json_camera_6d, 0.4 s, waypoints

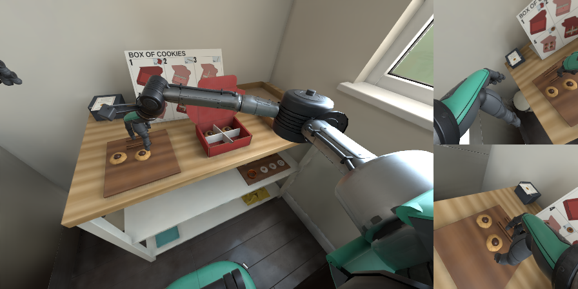R -260 -10 489, -13 78 62, -79 -45 41, 43, tips 15 7 124, 15 87 125, 6 44 74, -10 40 66, -21 39 60. L -431 -104 279, -5 70 71, 34 68 -65, 96, tips 15 12 123, 21 -106 124, 4 -106 125, -13 -107 122, -28 -104 102. Base. Camera 429, 5 -71 -71
{"right": {"position": [-0.260, -0.010, 0.489], "rotation": [-0.596, 0.436, -0.675, -0.793, -0.454, 0.407], "gripper": 0.043, "thumb": [0.015, 0.007, 0.124], "index": [0.015, 0.087, 0.125], "middle": [0.006, 0.044, 0.074], "ring": [-0.010, 0.040, 0.066], "little": [-0.021, 0.039, 0.060]}, "left": {"position": [-0.431, -0.104, 0.279], "rotation": [0.940, -0.209, 0.270, 0.338, 0.683, -0.647], "gripper": 0.096, "thumb": [0.015, 0.012, 0.123], "index": [0.021, -0.106, 0.124], "middle": [0.004, -0.106, 0.125], "ring": [-0.013, -0.107, 0.122], "little": [-0.028, -0.104, 0.102]}, "base": [0.000, 0.000, 0.000]}

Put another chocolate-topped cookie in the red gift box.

{"right": {"position": [-0.349, 0.014, 0.481], "rotation": [-0.333, 0.518, -0.788, -0.937, -0.274, 0.215], "gripper": 0.043, "thumb": [0.015, 0.007, 0.124], "index": [0.015, 0.087, 0.125], "middle": [0.006, 0.044, 0.074], "ring": [-0.010, 0.040, 0.066], "little": [-0.021, 0.039, 0.060]}, "left": {"position": [-0.432, -0.104, 0.279], "rotation": [0.940, -0.210, 0.269, 0.338, 0.683, -0.647], "gripper": 0.096, "thumb": [0.015, 0.012, 0.123], "index": [0.021, -0.106, 0.124], "middle": [0.004, -0.106, 0.125], "ring": [-0.013, -0.107, 0.122], "little": [-0.028, -0.104, 0.102]}, "base": [0.000, 0.000, 0.000]}
